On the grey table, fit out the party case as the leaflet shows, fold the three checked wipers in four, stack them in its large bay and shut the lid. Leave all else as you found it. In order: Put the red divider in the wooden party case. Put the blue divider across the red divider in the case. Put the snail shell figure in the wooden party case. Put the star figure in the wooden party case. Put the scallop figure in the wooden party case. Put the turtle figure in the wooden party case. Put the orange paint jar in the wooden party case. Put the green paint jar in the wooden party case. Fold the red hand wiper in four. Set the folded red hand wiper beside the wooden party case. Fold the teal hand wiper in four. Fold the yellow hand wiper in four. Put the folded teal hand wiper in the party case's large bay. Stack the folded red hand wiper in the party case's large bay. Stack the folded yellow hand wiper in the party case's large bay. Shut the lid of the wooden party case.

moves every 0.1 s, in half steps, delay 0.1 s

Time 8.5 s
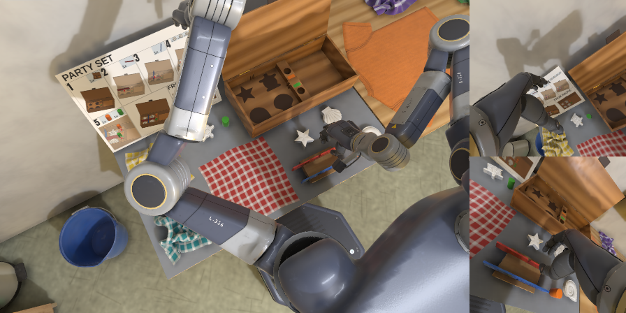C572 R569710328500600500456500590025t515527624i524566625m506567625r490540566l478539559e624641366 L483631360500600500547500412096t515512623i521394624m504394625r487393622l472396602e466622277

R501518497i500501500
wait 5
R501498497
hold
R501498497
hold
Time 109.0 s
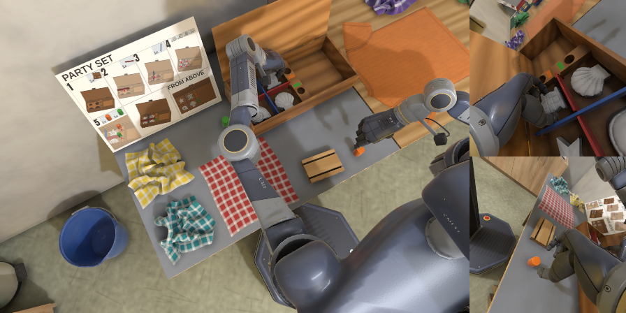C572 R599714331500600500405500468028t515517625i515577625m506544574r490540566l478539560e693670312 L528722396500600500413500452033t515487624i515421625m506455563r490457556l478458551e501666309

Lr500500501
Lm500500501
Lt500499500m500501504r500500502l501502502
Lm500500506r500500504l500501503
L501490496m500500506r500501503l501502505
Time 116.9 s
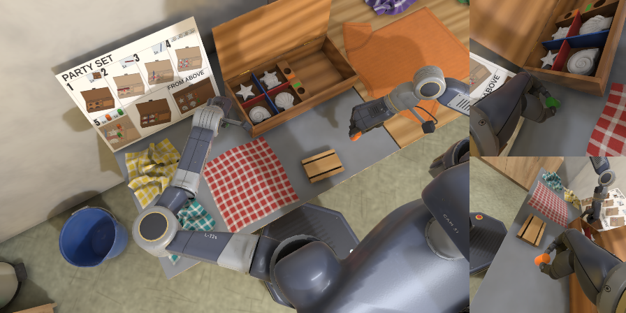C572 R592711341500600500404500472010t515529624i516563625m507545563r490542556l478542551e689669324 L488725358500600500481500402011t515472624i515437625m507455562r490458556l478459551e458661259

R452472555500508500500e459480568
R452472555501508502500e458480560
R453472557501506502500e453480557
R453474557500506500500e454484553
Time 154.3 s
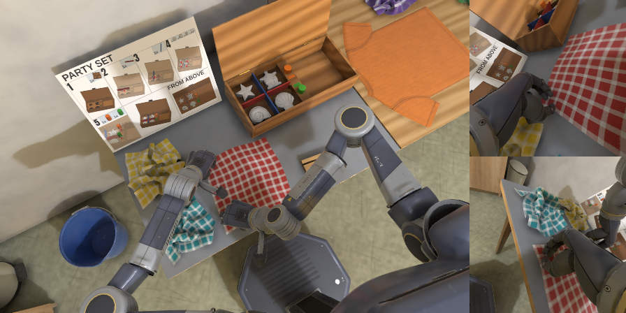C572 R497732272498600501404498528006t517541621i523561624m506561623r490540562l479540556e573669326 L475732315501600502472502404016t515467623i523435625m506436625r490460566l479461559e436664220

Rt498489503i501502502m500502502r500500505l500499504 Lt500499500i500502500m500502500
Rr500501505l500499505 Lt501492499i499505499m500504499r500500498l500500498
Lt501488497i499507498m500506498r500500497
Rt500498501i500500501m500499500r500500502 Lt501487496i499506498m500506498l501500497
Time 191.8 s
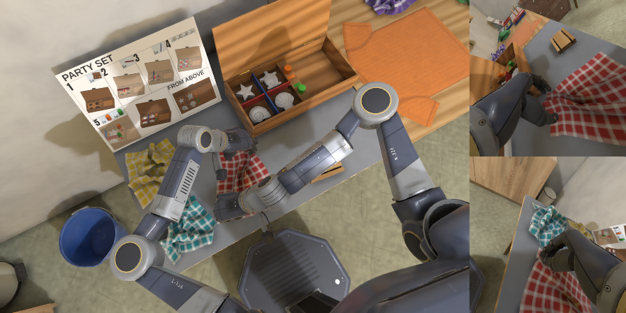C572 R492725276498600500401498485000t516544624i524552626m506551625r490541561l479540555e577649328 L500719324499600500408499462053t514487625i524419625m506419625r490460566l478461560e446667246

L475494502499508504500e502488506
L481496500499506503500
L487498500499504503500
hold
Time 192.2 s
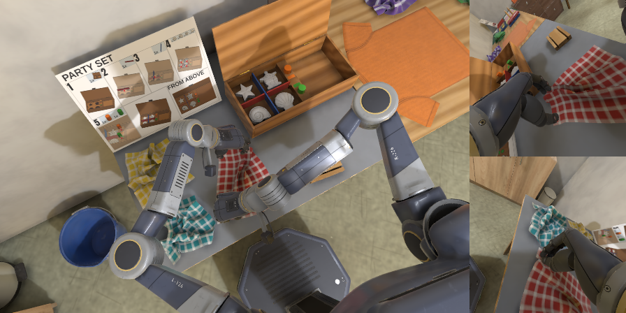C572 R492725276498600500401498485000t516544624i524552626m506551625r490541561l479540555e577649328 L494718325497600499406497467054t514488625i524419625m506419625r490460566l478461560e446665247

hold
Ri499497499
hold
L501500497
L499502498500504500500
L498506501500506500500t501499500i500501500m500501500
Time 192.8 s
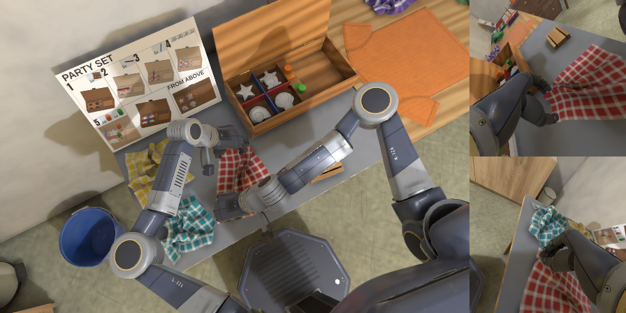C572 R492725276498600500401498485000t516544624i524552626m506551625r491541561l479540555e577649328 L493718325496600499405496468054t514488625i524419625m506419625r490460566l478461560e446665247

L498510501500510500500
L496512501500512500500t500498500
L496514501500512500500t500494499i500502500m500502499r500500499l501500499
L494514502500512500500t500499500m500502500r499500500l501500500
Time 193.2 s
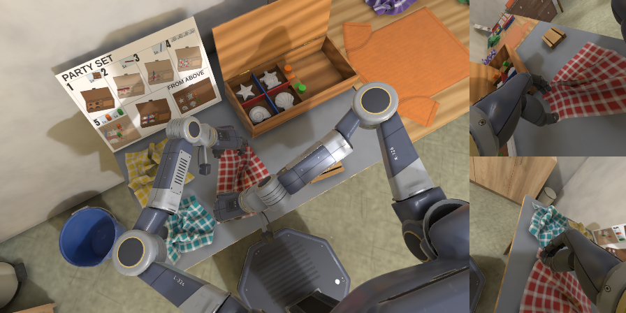C572 R492725276498600500401498485000t516544624i524552626m506551625r490541561l479540555e577649328 L492720325496600499403496475052t515486625i524420625m506419625r490460566l478461560e447667249

Ri500497499 L494514502500514500500t500496500i500502500m500503500r500500499
L496514501500514500500t500501500i500501500m500499500r500500501
L496514501500514500500m500501500
L496516501500512500500
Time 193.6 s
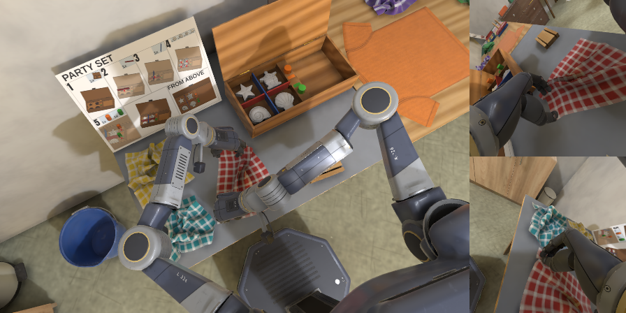C572 R492725276498600500401498485000t516544624i525552626m506551625r491541561l479540555e577649328 L491723326497600499401497484046t515483625i524422625m506422625r490460566l479461560e450669251

L498522501
L500526500501502502500e506506504
L501526497
L501522497
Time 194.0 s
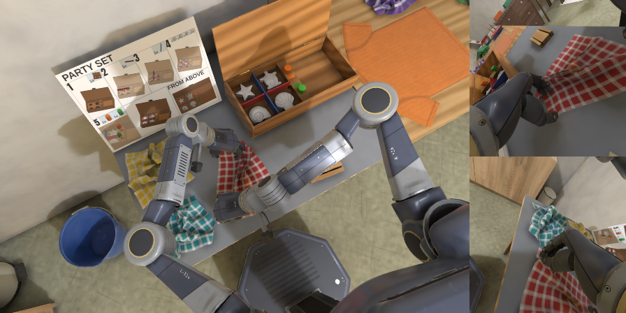C572 R492725276498600500401498485000t516544624i525552626m506551625r490541561l479540555e577649328 L490728327496600500401496490047t515484624i524422625m506422625r490460567l479461560e451670253

L502518499
L502512499
hold
L499504498
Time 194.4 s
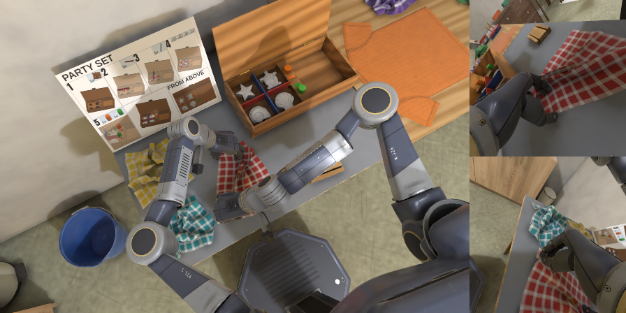C572 R492725276498600500401498485000t516544624i525552626m506551625r490541561l479540555e577649328 L490732326496600500401496490047t515484624i524422625m506423625r490460567l479461560e452672253

Lm500499500
hold
Ri498497499
Lt500495500i500502500m500502500r500500499l500500499
Lt500498500l500499500
Lt500495500i500503500m500502500l500500499
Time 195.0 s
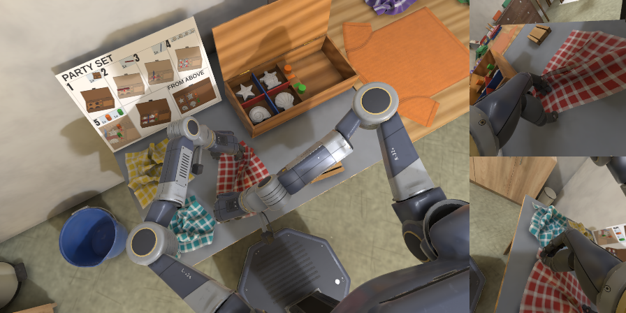C572 R492725276498600500401498485000t516544624i524552626m506551625r490541561l479540555e577649328 L490732326497600500401497490044t515482624i524422625m506423625r490460566l479461559e452672253

Lt500499500m500502500l500500501
Lt500497500i499502500m500501500l501500500
Lt500492499i499504500m500504500r500500498l500500498
Lt500499500i499500500m500500501r500500501l501500500
Lt500495499i500504500m500503500r500500499l500500499
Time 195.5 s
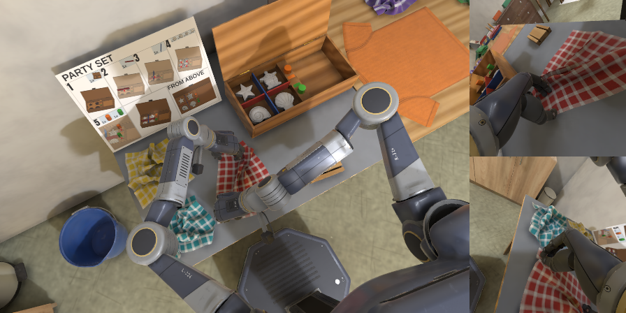C572 R493725276498600500401498485000t516544624i524552626m506551625r490541561l479540555e577649328 L490732326497600500401497490035t515476624i523425625m506427625r490460565l479461558e452672253

Ri500497499 Lt500503500i500503500m500501500r500500501l500500501
Lt500499500i500501500
Lt500493499i500503500m500504499r500500499l500500499
Lt500500501i500504500m500502500r500500501l500500501
Rt499502499 Lr500500501
Lt500501500i500501500r500500501l500500501
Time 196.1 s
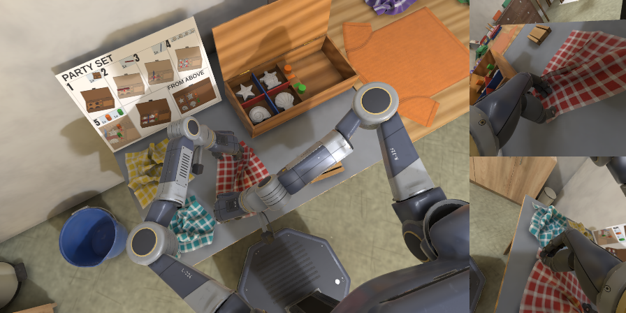C572 R492725276498600500401498485000t516544624i525552626m506551625r491541561l479540555e577649328 L490732327497600500401497490029t515472624i524427625m506430625r490460565l479461559e452672253

Lt501492498i500503500m500504499r500500498l500500499
Lt500499500i500499500m500500501r500499500l501500500
Lt500495499i500502500m500502499r500500499l501500499
Ri499497499 Lt499502501m500502501r500500501l500500501
Li500503500
Li500504501
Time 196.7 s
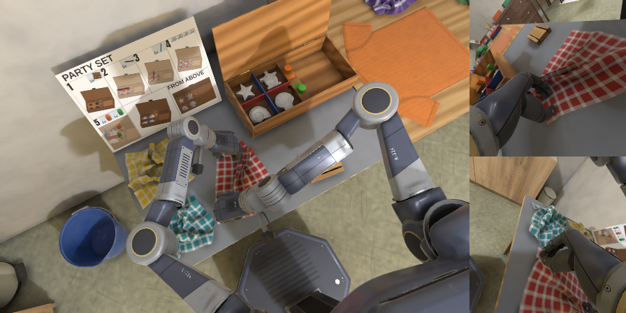C572 R492725276498600500401498485000t516544624i525552626m506551625r491541561l479540555e577649328 L490732327497600500401497490025t515471624i524429625m506433625r490460566l479461559e452672253

hold
Lt500498500i500504500m500502500
Lt500497499i500502499m500502499l501500499
Lt501492498i500504499m500505498r500500498l501500498
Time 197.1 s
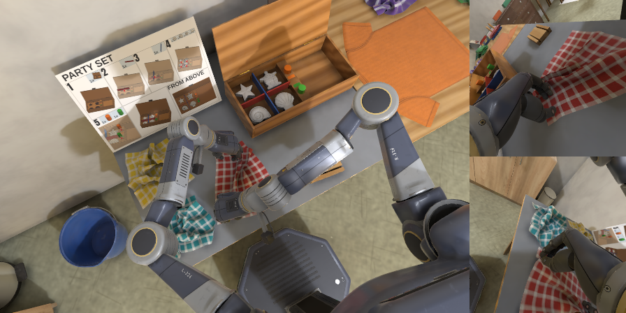C572 R493725276498600500401498485000t516544624i525552626m506551625r490541561l479540555e577649328 L490732327497600500401497490022t515471624i524433625m506435626r490460566l478461560e452672253

Lt500499500i500501500m500501500r499500500l501500500
Lt500495499i500503500m500503499r500500499l500500499
Lt501492498i499505499m500504499r500500497l500500498
Lt500501501i500501501m500500501r500500501l500500501
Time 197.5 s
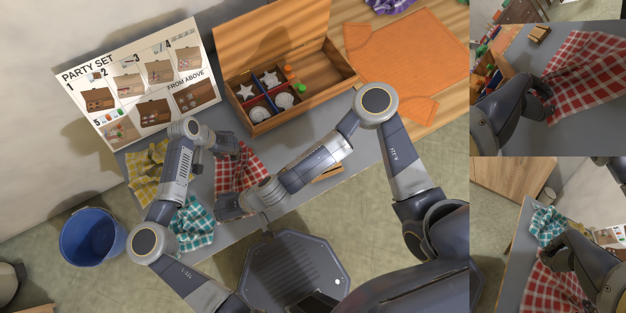C572 R492725276498600500401498485000t516544624i525552626m506551625r490541561l479540555e577649328 L490732327497600500401497490014t515466623i524436625m506438624r490460565l479461559e452672253

Lt500503501i500499501m500499501l500500501
Lt500498500i500501500m500502500r500499500l500499500
Lt500502500i500499500m500500501r500500501l500500501
Lt500496499i500502500m500502499r500500499l501500500
Lt499502501i501501501m500500501r500500501l500500501
Lt500498500i500499500m500501500
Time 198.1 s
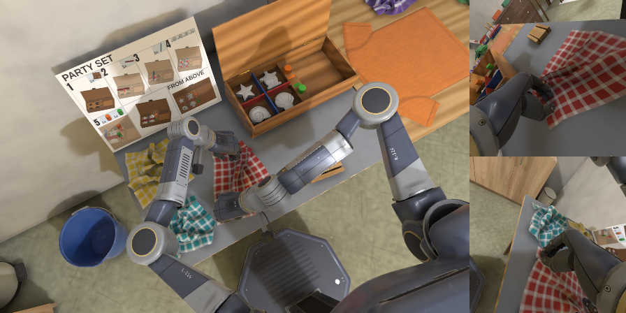C572 R492725276498600500401498485000t516544624i525552626m506551625r491541561l479540555e577649328 L490732327496600500401496490009t516464623i523439625m506441625r490460565l479461559e452672253

Lt501493498i500502499m500505498r500500498l500500498
Lt500501500i500500501m500501500r500500501l501500500
Lt500497499i500503500m500502499r500500499l501500499
Lt499505502i500500501m500498501r500500501l500500501
Lt500497500i500500499m500502500
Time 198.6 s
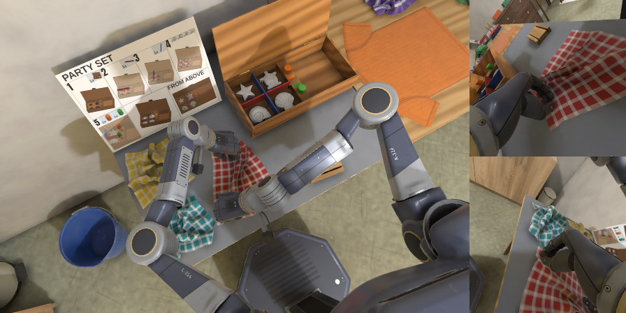C572 R492725276498600500401498485000t516544624i525552626m506551625r491541561l479540555e577649328 L490732327496600500401496490005t516462623i523442625m506443624r490460565l479461559e452672253

Lt499502501i500500501m500499501r500500501
Lt500497499i500501500m500501500
Lt500500501i500500501m500501501
Lt500499500m500501500
Lt501494498i500502499m500503498r500500498l501500499
Lt500499500i501500500m500501500r499500500l501500500
Lt500496499i500502500m500502500r500500499l500500499
Lt499501501i500501501m500503501r500500501l500500501
Lt499499501i500502501m500504501
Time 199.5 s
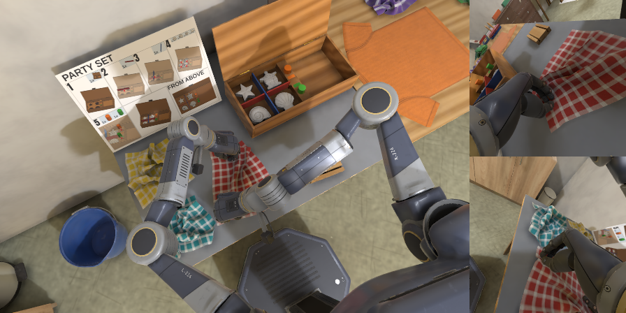C572 R492725276498600500401498485000t516544624i525552626m506551625r491541561l479540555e577649328 L490732327496600500401496490000t516459623i523444624m506446625r490460565l479461559e452672253

Rt500502499 Li500503501m500504501
Lt500498501i500504501m500505500
Lt500496500i500505500m500505500
Lt500494500i500506499
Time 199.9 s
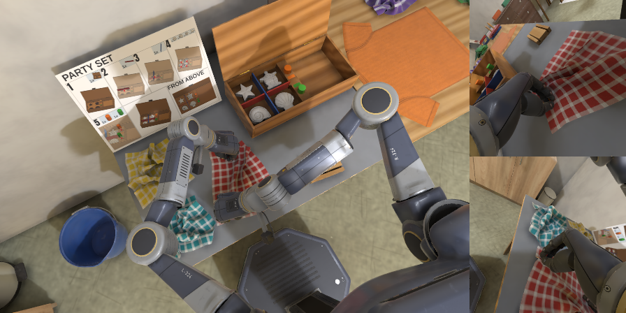C572 R493725276498600500401498485000t516544623i525552626m506551625r490541561l479540555e577649328 L490732327496600500401496490000t515459625i523448626m507450626r490460566l479461560e452672253

Lt500493499
Lt501491497i499505499m499505498r500500499l500500499
Lt501483494i498508497m499508496r500500497l500500497
Lt502478492i496511496m498510494l501500497
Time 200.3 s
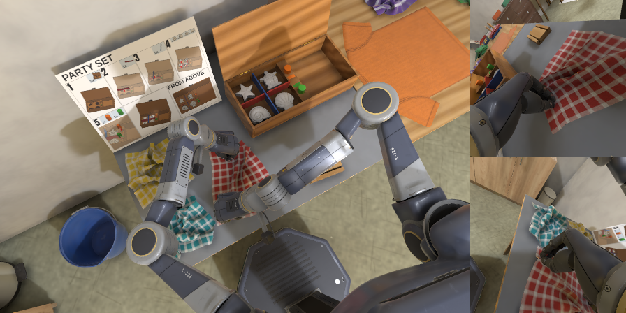C572 R493725276498600500401498485000t516543623i524552626m506551625r491541561l479540555e577649328 L490732327496600500401496490000t515459626i524451625m507452626r490460566l479461560e452672253

Lr500500497l501499497
Lr500500497l501499498
Lr500500497l501500498
Lr500500497l500500498
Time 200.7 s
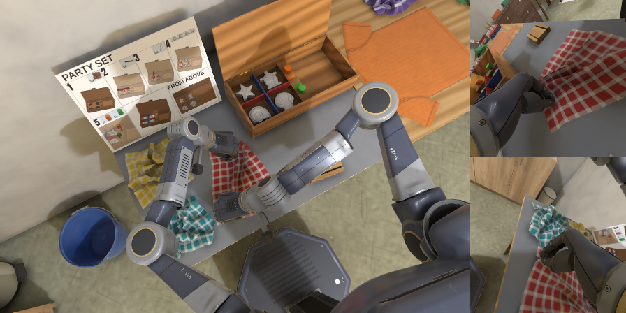C572 R492725276498600500401498485000t516543623i524552626m506551625r491541561l479540555e577649328 L490732326496600500401496490000t514454625i523451625m503455624r490460562l479460556e452672253

hold
L502498499t502489495i499507497m503502498r500499500l500499500
L502494499t501498498i500501499m503498499r500499503l500501503
Rt499503499 L501488497t501510500i500491500m502487502r500500504l500501503
L499484498t499505500i500497500m501493501r500500502l500500503
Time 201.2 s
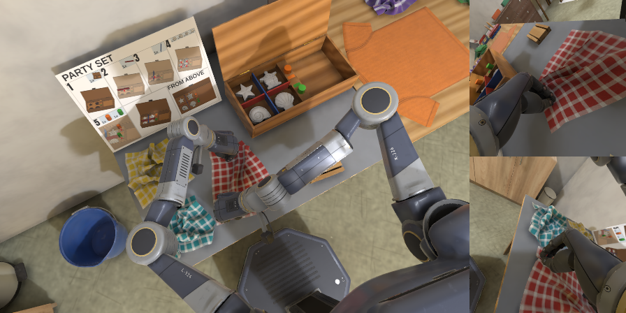C572 R492725276498600500401498485000t516543623i524552626m506551625r491541561l479540555e577649328 L490732327496600500401496490000t516455624i525450626m506453624r490459561l479460555e452672253

L495486497501498497500t499513501i500491500m500488501r500500502l500500502
L491492499501496497500t499505500i499497500m500496500r500500502
L489496497499494498500t500511500i499489500m500489500l500500501
L487498498499494498500t500503500i499497500m500497500r500500502l501500501
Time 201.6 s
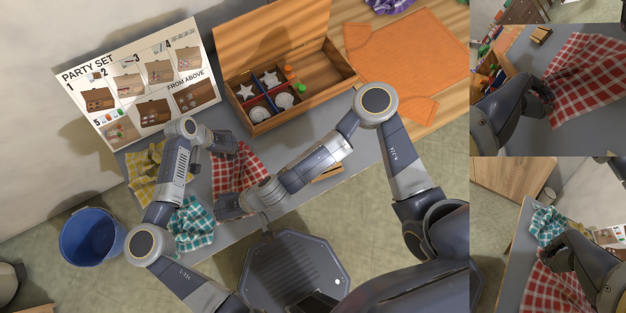C572 R492725276498600500401498485000t515544623i524552626m506551625r490541561l479540555e577649328 L489729326497600500401497489008t515465624i524442625m506442625r490460564l478461558e451672252

L489498497501494497500t500510500i500490500m500490500
L491498497501494497500t500503500i500497500m500497500
L493498498t500510500i500490500m500490500
L496498499499498498500t500503500i500498500m500498500
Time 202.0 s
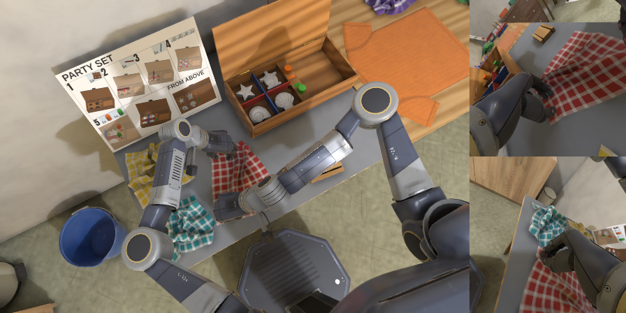C572 R492725276498600500401498485000t515544623i524552626m506551625r490541561l479540555e577649328 L486729326499600500401499484025t515473624i524433626m506433625r490460566l479461559e450672250

L499502498t500509500i500491500m500491500
L501506497t500507500
hold
hold
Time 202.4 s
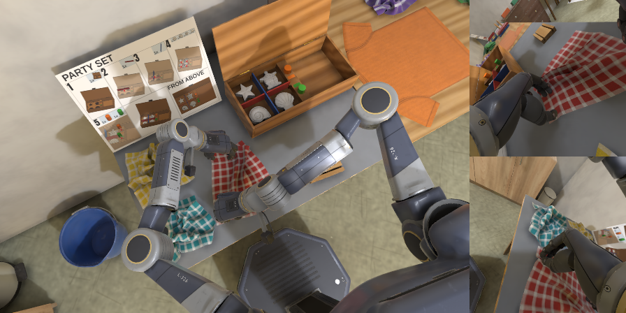C572 R492725276498600500401498485000t515544623i524552626m506551625r491541561l479540555e577649328 L485730326500600500401500483042t515481624i524425626m506424625r490460566l479461559e450673250

hold
L502500499
L502504499
L502510499
L501510497e502498506
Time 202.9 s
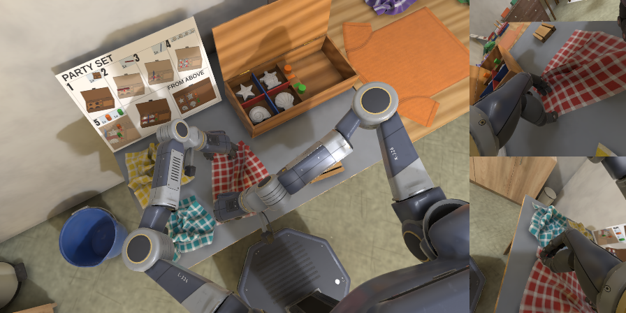C572 R492725276498600500401498485000t515544623i524552626m506551625r491541561l479540555e577649328 L485731326500600500401500483046t515484624i524423626m506423625r490460566l479461559e450673250

L501508497
L501504497
hold
hold
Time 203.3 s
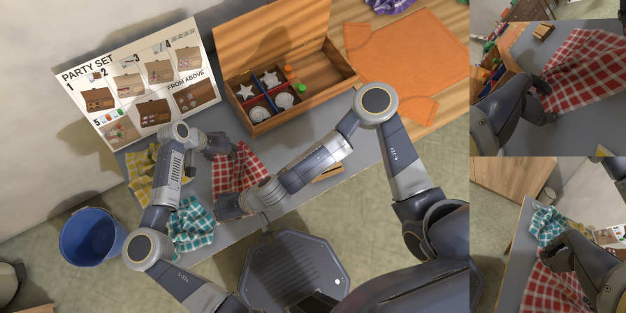C572 R492725276498600500401498485000t515544623i524552626m506551625r490541561l479540555e577649328 L485732326500600500401500483046t515484624i524423625m506423625r490460566l479461559e450673250

Lt500496500i500502500m500501500
Lt501492499i500504499m500503499r500500499l500500499
Lt501488498i500506499m500505499r500500497l500500497
hold
Lt501490498i499506499m500505499r500500497
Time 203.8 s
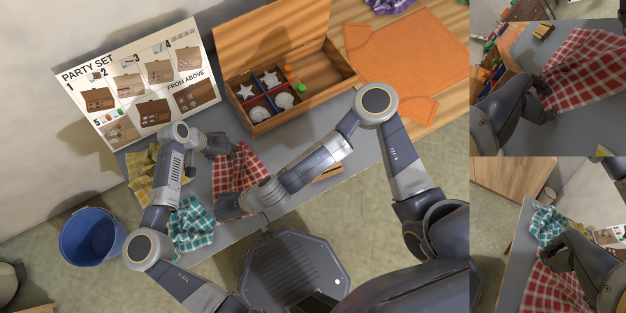C572 R492725276498600500401498485000t515544623i524552626m506551625r490541561l479540555e577649328 L485732326500600500401500483033t515475623i524427625m506427624r490460564l479461557e450673250

Li499505500m500504500r500500497l501499498
Rm500499500 Lt500494500i500505500m500505500l501499498
Lr500500497l500499498
Rt500502499 Lt500496499i500504499m500504499r500500497l500500498
